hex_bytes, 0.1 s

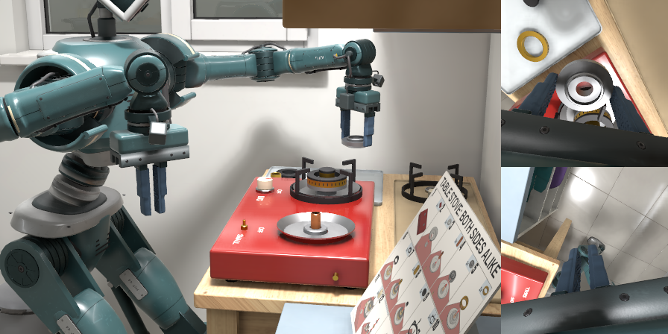R -155 365 1129, 1 100 0, -87 0 -49, 12. L 255 421 1825, -1 100 1, 55 1 -83, 71. Base. Camera 602, 0 26 97, 100 1 0

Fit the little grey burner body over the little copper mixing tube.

800800800800800800E447048DA7F380B80A800698800800800
